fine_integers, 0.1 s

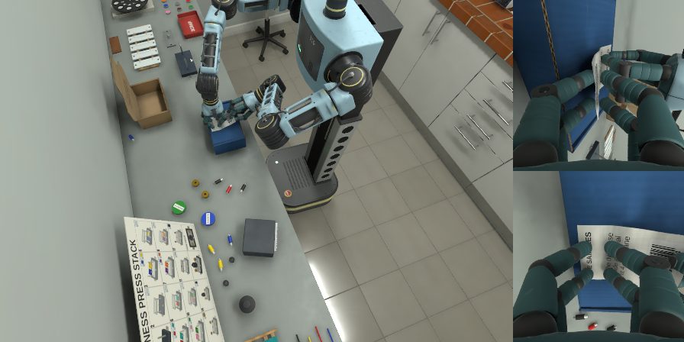R 484 -31 946, 4 0 -100, -100 -4 -4, 12, tips 19 -15 131, 19 14 131, -19 14 131, -19 -14 131. L 404 -35 963, 88 3 -48, 48 2 88, 4, tips 18 10 130, 19 -10 131, -19 -11 130, -19 9 131. Base. Camera 487 708 1883, -11 -44 -89, -96 27 -2
48375,-3138,94582,-22398,21579,-484,1248,1853,-1460,13085,1857,1408,13062,-1857,1364,13062,-1857,-1419,13079,40428,-3544,96276,15407,16012,9478,376,1848,953,13024,1857,-1043,13056,-1857,-1064,13005,-1857,895,13050,0,0,0

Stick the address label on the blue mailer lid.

48380,-3173,93956,-22413,21586,-461,1354,1853,-1537,13176,1857,1512,13157,-1857,1617,13164,-1857,-1429,13158,40479,-3540,96268,15414,16023,9478,752,1848,1130,13031,1857,-1193,13023,-1857,-1178,13003,-1857,1106,13057,6,-6,0
